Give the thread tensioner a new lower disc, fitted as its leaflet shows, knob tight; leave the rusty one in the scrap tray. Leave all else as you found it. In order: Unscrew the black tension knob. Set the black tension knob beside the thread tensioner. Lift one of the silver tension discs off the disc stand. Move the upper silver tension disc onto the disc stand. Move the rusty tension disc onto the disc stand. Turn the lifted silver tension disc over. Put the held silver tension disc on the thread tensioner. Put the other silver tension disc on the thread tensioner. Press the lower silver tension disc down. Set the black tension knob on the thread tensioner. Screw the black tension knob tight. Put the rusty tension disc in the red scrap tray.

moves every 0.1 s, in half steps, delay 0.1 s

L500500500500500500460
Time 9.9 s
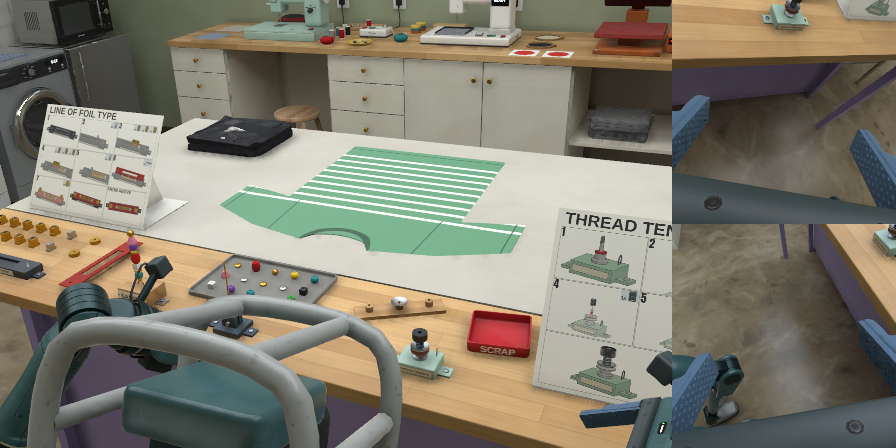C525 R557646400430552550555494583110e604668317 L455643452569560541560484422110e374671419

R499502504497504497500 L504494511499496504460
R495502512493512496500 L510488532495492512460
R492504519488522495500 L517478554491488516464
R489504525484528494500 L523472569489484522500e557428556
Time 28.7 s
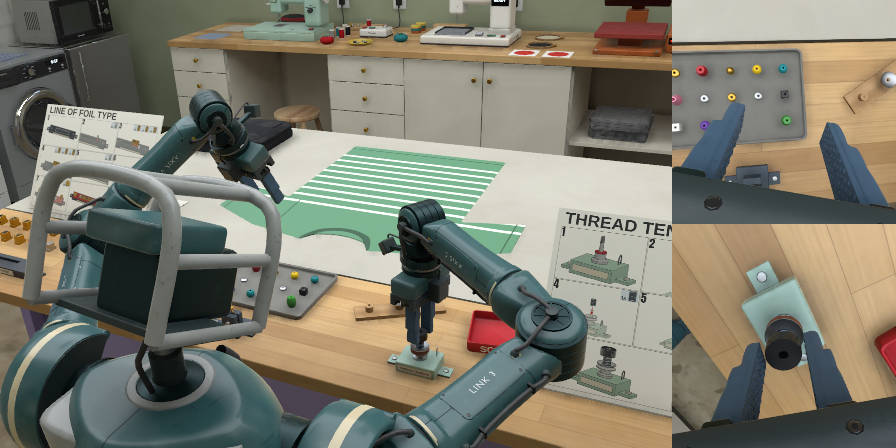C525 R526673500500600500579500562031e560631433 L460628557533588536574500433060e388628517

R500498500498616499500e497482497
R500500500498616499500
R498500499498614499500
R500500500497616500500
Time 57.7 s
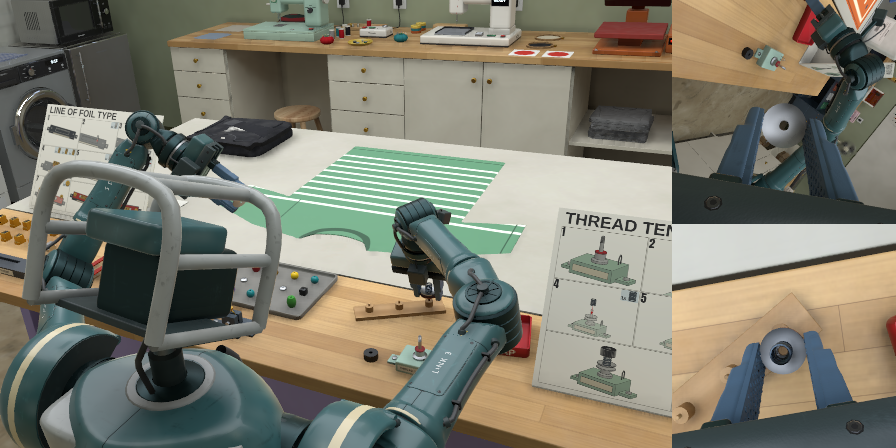C525 R535679545515592535592500460032e543634452 L450623540578556472559420503032e372645516

R502524510501500498500
R503520503
R500518500
R500514500
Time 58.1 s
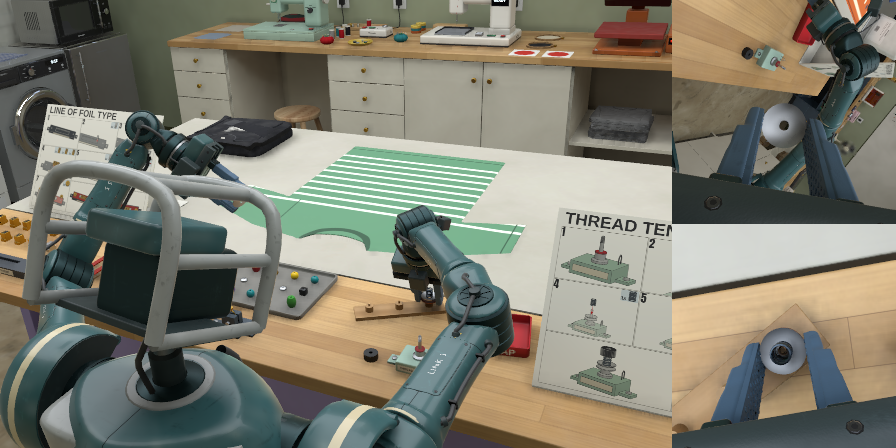C525 R535684546516592536592500460032e542636453 L450623540578556472559420503032e372645516

R500508500
hold
hold
R500504500500500500510 L505496497496498499500
R500500500500500500516 L508492491491496498500
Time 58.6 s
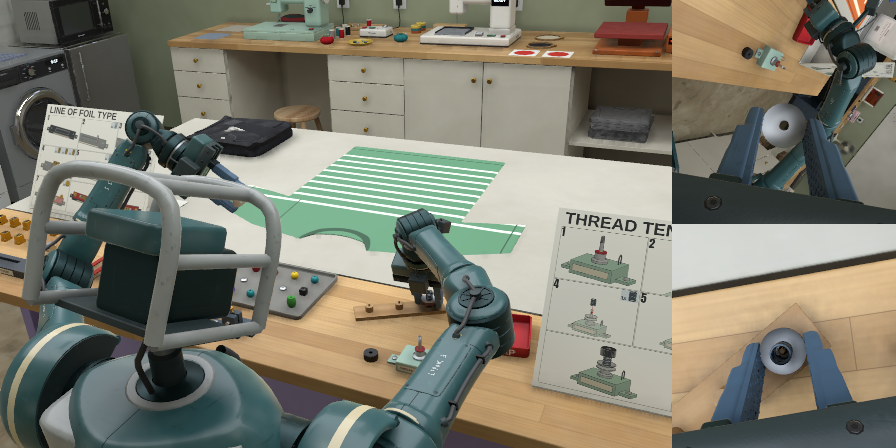C525 R535685546516592536592500460034e542636453 L450622540578556472559420504032e372645516

R500478500 L512490486487492497500
R500448500 L513488485485490496500
R494420498 L515484482484490494500
R489408491500498503500 L517484480482490493500e497510500
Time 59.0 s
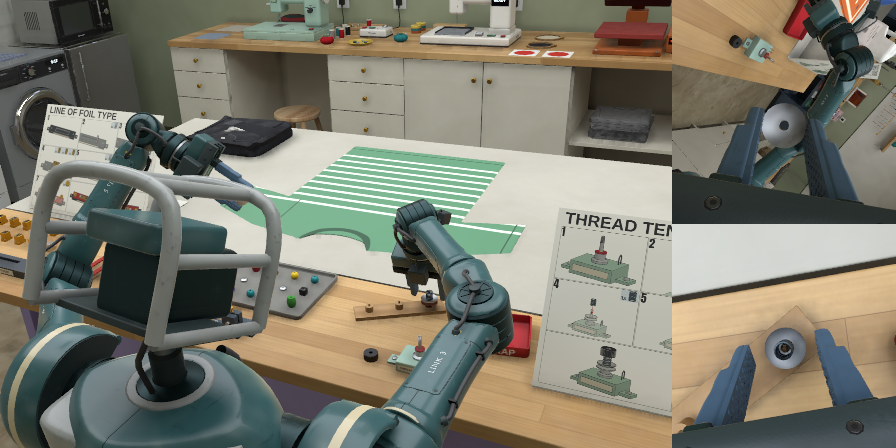C525 R535676546516592536592500460048e541632453 L453620537581551471556419516032e371646516

R480412486511494512500 L518484479480488493500e497514500
R473430482522490521500e549474455 L517482480480488493500
R465442476526488525500 L518482479482488493500
R461440472526488525500 L518482479482488493500
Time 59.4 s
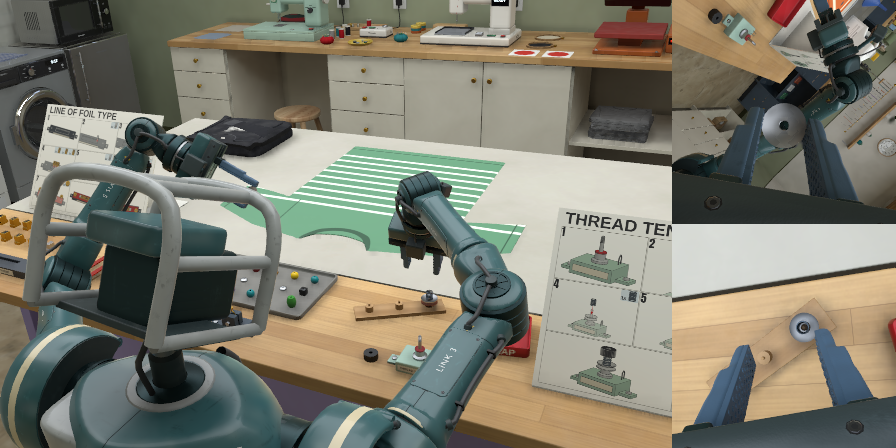C525 R529660542503588548593515467048e549626445 L457616532586543472550420532032e370648515

R458442470526488528500 L517486480480488493500
R459442471526488528500 L517484480480488493500
R459444468526486528500 L517482480482488493500
R459442468526486525500 L517482480482490493500
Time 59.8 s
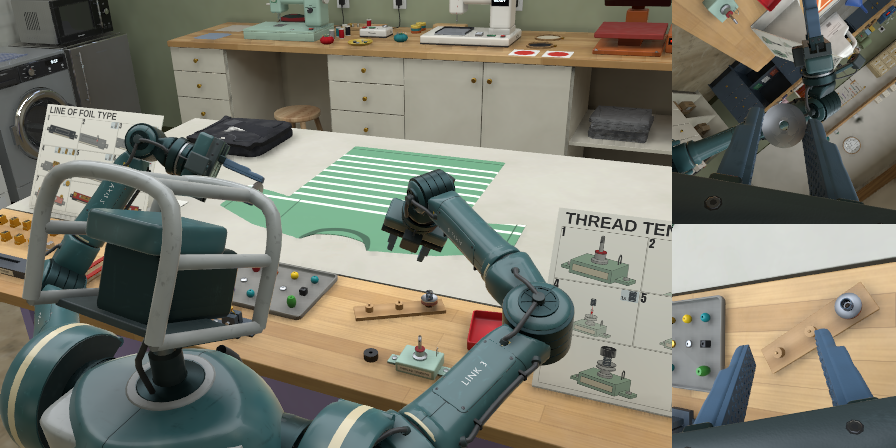C525 R522649537484577561591535478048e557627437 L460613528590535474544422545032e368649515

R460442469526486525500 L517484483481490492500
R460440469528488526500 L517484483480488493500
R459440468526488528500 L517484483481488495500
R460440466525486526500 L518484481481488495500
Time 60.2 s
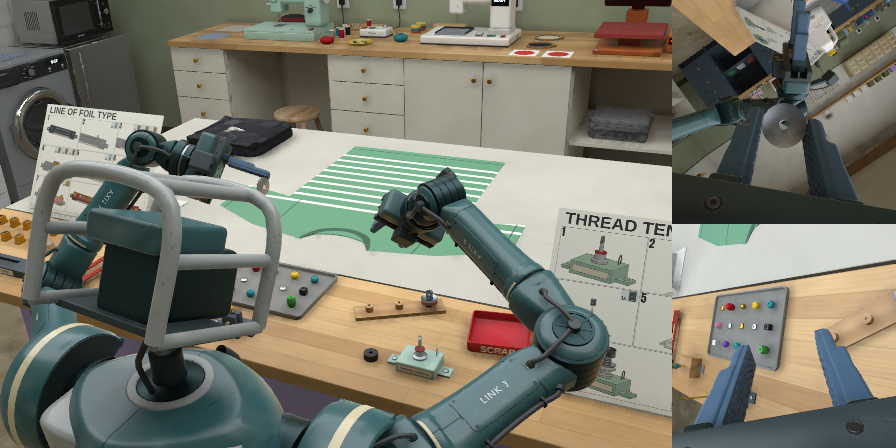C525 R512636529463557573583556498048e565631426 L464609524594527477535428561032e366650514

R460440466526486525500 L520486483482488493500
R460438466528486526500 L523488482482488493500
R460438466528488526500 L528486479487492494500
R462438465526488525500 L535484474490494497500
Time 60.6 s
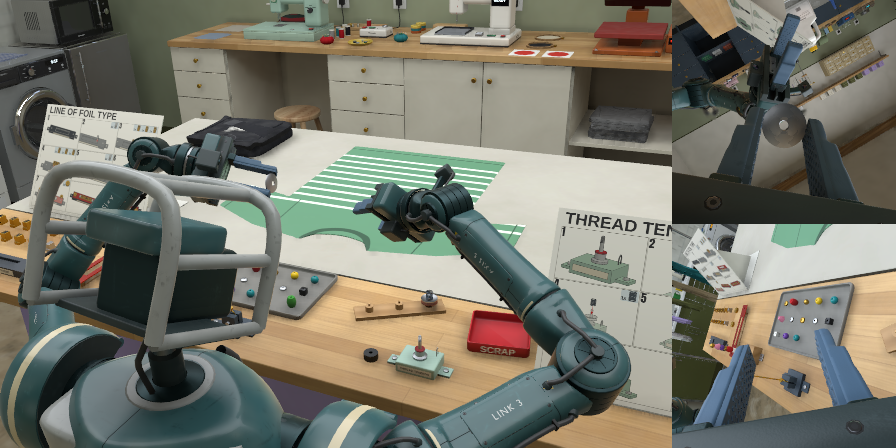C525 R505625522449537577572568515048e568635421 L468607521596520482527435571032e366650514

R463438463526486525500 L544484469
R463438463528486526500 L550486469
R464438465526486528500 L549488473
R464440465526488525500 L542492478
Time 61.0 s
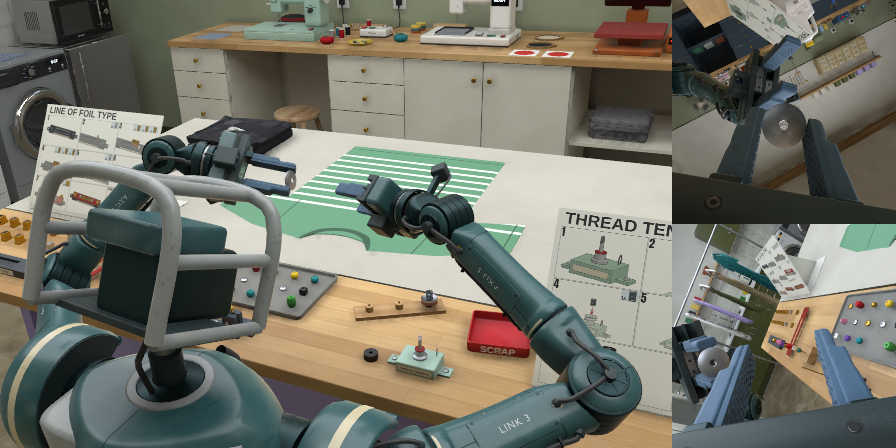C525 R496610513435508576554575538048e571641417 L479603514597519483526437573032e372646516

R469448469522490521500 L533494483
R475460474517492517500 L523494488
R486476486511494512500 L514498493
R494492495
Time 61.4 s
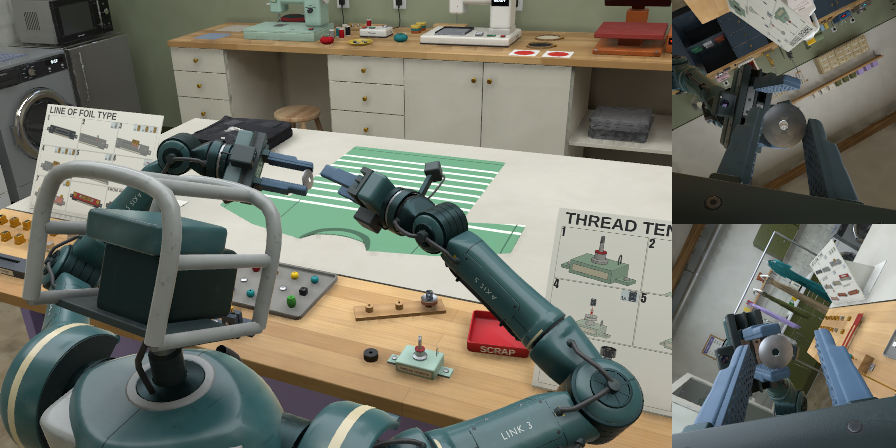C525 R491602508431491572542576550048e571643417 L484602511597519483525437573032e376644517

L500500500
hold
R496500502501500498497
R481502505
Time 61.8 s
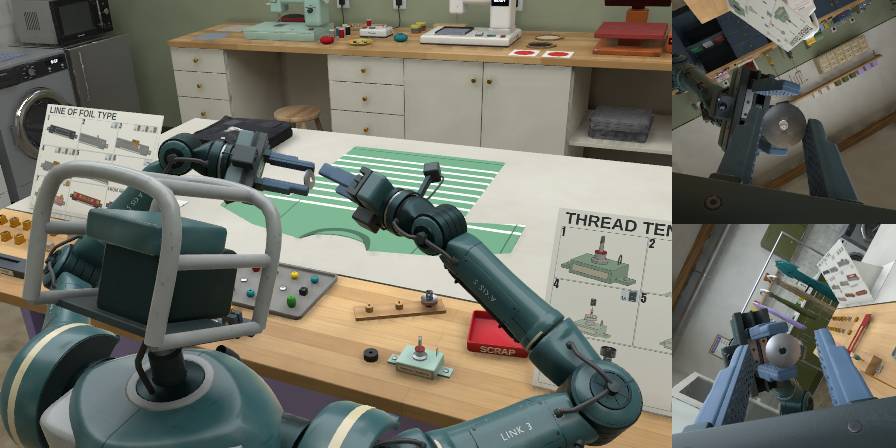C525 R490601508431490571541575551046e571644418 L484602511597519483525437573032e376644517

R462506507500500500497e493470512
R457506511500500500497e491464514
R463506513
R478504510
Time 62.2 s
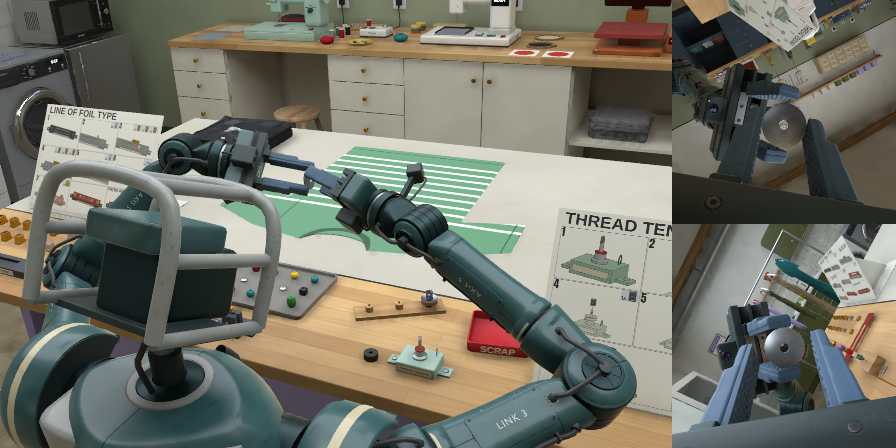C525 R483602510431490571542575551042e569639419 L484602511597519483525437573032e376644517

R489504507
hold
hold
hold
R500500500500500500497
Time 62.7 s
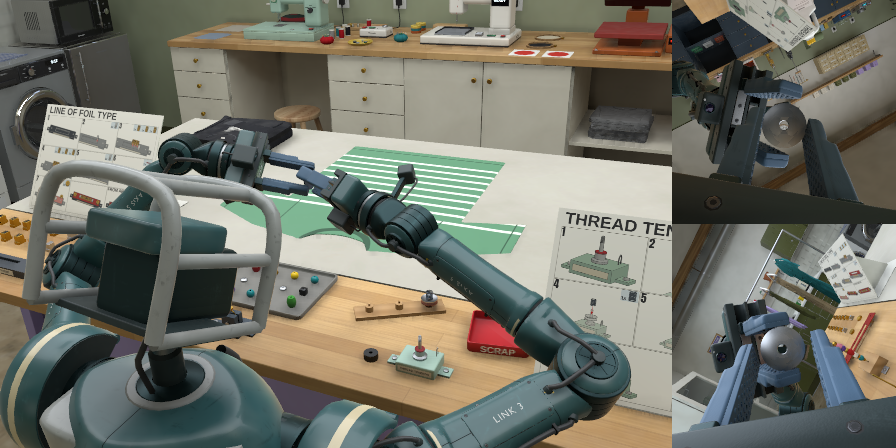C525 R481603511431490571542575551042e568637421 L484603511597519483525437573032e376644517

hold
R500500500500500500497
hold
R500500500500500500497
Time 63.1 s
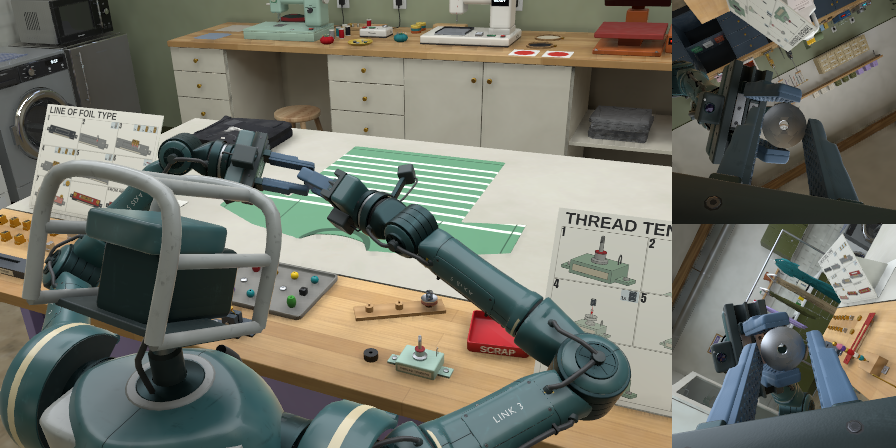C525 R481603511431490571542575551036e568637421 L484602511597519483525437573032e376644517

hold
R500500500500500500497
hold
R500500500500500500497
hold
R500500500498500499497
hold
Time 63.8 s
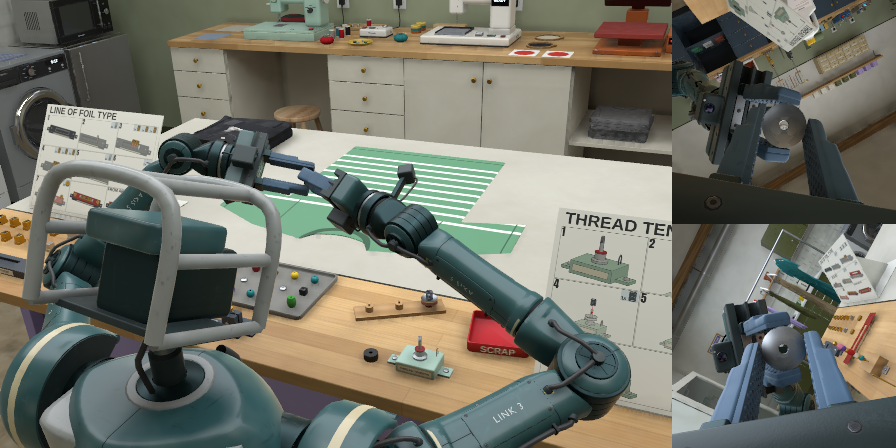C525 R481603511431490571542575551032e568637421 L484603511597519483526437573032e376644517

R500500500500500500500
hold
hold
L500500500500500500518
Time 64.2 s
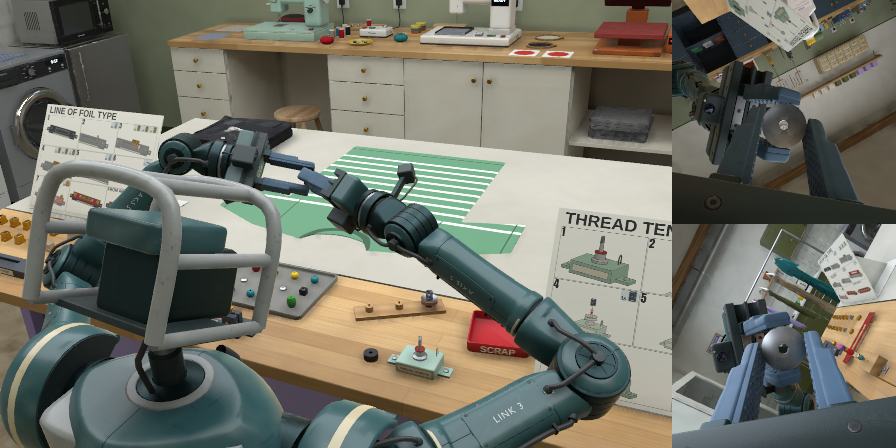C525 R481603511431490571542575551032e568637421 L484603511597519483526437573032e376644517

R504500498 L496500502
R522496490 L478504510
R540496481498500499500 L458510522
R546510479492502491500 L438516534502502501500
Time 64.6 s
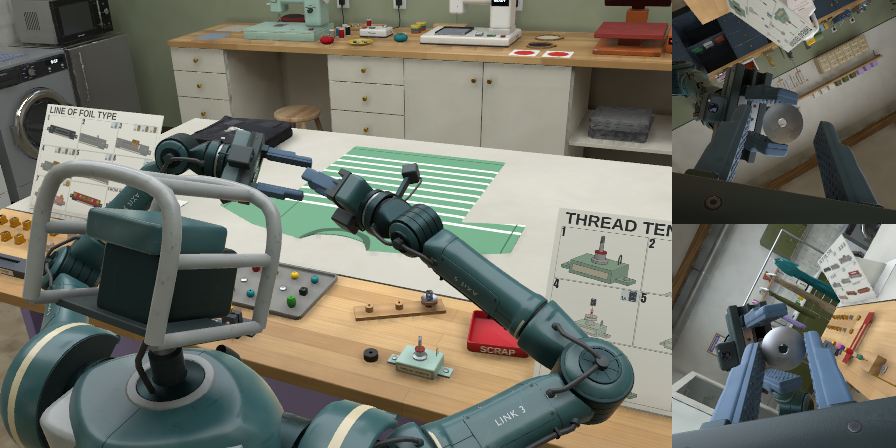C525 R485602509431491571542575550032e570639419 L480603513597519483525436573050e373645517

R544528482486506483500 L429518537507504504500
R537542490480508478500 L436520532516508509500
R534550494477508475500 L449520523524512515500
R532556496475508471500 L460520519530516517500
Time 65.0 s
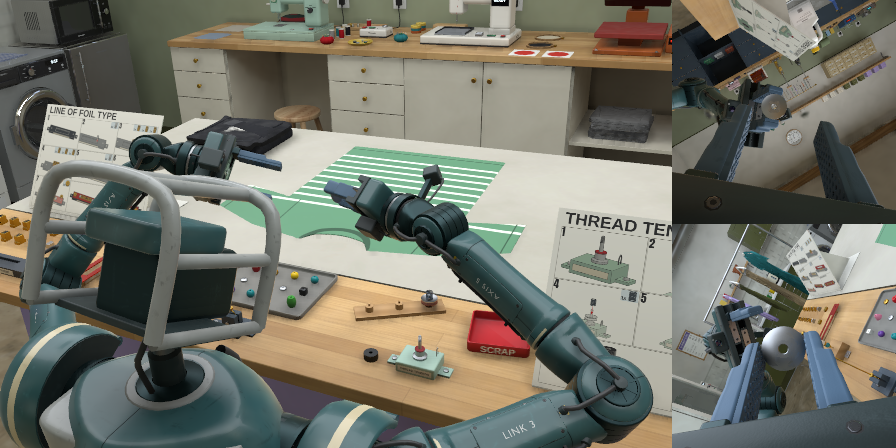C525 R493610506434510575555574538032e572638412 L467607520594526480533431564050e366648514

R531556495475510471500 L462520517531516519500
R531556495475510471500 L459522518531516519500
R531556495475510471500 L459520518531516519500
R534554494475508471500 L460522519531516519500
